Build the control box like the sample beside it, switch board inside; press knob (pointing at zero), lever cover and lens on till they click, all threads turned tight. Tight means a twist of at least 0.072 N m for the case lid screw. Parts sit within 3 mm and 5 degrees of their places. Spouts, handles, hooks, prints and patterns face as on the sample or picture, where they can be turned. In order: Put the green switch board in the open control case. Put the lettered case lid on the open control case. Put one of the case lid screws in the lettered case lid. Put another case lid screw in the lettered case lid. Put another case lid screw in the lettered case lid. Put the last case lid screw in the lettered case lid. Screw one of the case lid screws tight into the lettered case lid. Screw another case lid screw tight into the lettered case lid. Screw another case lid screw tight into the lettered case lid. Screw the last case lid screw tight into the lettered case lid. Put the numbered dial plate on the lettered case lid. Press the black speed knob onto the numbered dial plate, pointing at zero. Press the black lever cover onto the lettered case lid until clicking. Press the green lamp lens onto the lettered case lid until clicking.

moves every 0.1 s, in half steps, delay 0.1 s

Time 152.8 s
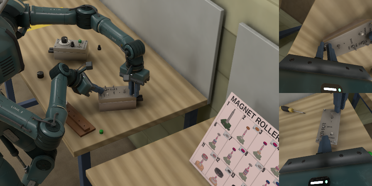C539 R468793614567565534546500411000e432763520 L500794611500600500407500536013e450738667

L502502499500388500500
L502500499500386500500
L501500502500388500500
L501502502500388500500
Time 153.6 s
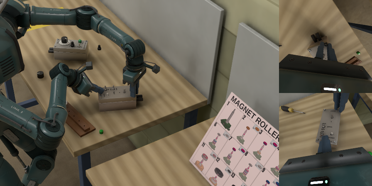C539 R468793614567565534546500411000e432763520 L500794611500600500473500404013e450740667

L500502500500388500500
L500502500500388500500
L503502501500388500500
L503500501500388500500
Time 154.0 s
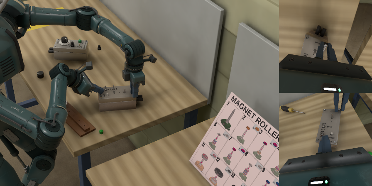C539 R468793614567565534546500411000e432763520 L500794610500600500553500416013e450740667

L502500499501388502500
L502500499501388502500
L502502499500388500500
L500502500500388500500
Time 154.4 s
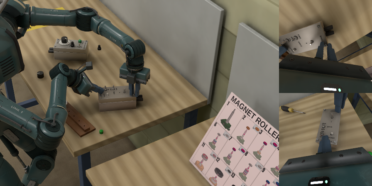C539 R468793614567565534546500411000e432763520 L500794610500600500596500473013e450741667

L501502502500396500500
L501502502500434500500
L502502499500474500500
hold
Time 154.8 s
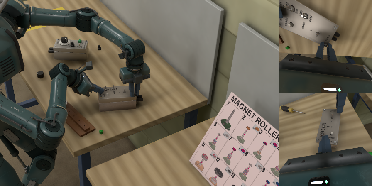C539 R468793614567565534546500411000e432763520 L500794611500600500592500540013e450742667

L502500499500500500496
hold
hold
L501502502500502500497
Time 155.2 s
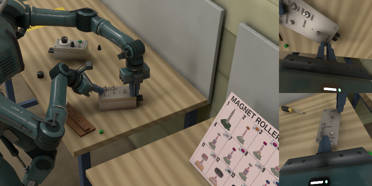C539 R468793614567565534546500411000e432763520 L500794610500600500591500543009e450742667

hold
hold
hold
hold
L500502500501546502500
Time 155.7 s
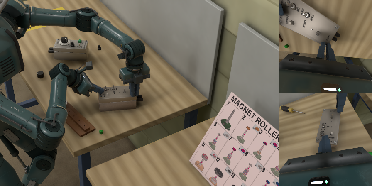C539 R468793614567565535546500411000e432763520 L500794610500600500591500542008e450742667

L500502500501592502500
L503502501500610500500
L503502501500612500500
L503502501500612500500
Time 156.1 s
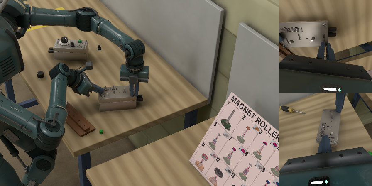C539 R468793614567565534546500411000e432763520 L500794610500600500598500479008e450741667

L503502501500612500500
L503502501500612500500
L503502501500612500500
L504502500500612500500
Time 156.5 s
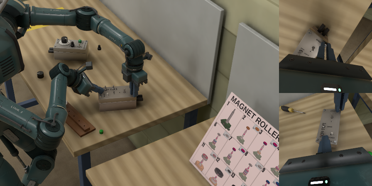C539 R468793614567565534546500411000e432763520 L500794611500600500551500414008e450740667

L504502500500612500500
L503502498500612500500
L502502499500612500500
L502502499500612500500
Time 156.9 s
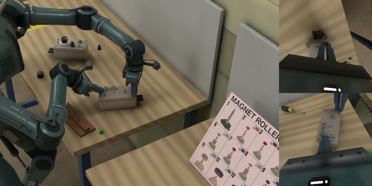C539 R468793614567565534546500411000e432763520 L500794611500600500470500405008e450739667

L502502499500612500500
L502502499500612500500
L502502499500612500500
L500502500500612500500
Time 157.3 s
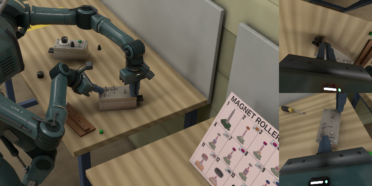C539 R468793614567565534546500411000e432763520 L500794610500600500406500467008e450739667

L500502500501612502500
L500502500501612502500
L500502500500612500500
L500502500498614501500
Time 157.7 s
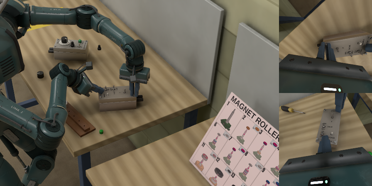C539 R468793614567565535546500411000e432763520 L500794610501600500412501547008e450738667

L501502502501612502500
L501502502501612502500
L501502502501612502500
L500502500500612500500
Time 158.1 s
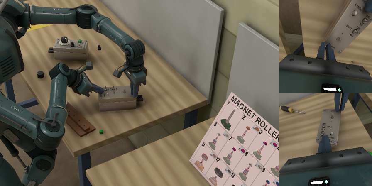C539 R468793614567565535546500411000e432763520 L500794610500600500476500597008e450738667

L500502500500612500500
L500502500501612502500
L501502502501604502505
L501502502501566502500
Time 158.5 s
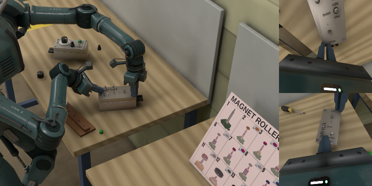C539 R468793614567565535546500411000e432763520 L500794610500600500546500589008e450738667

L501502502500526500500
hold
hold
hold
L502500499500452500500
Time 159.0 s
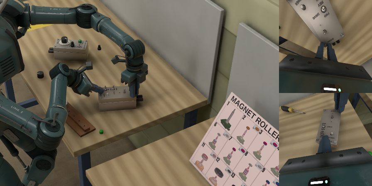C539 R468793614567565534546500411000e432763520 L500794611500600500563500578013e450737667

L502500499500406500500
L502502499500388500500
L502502499500388500500
L500502500500388500500
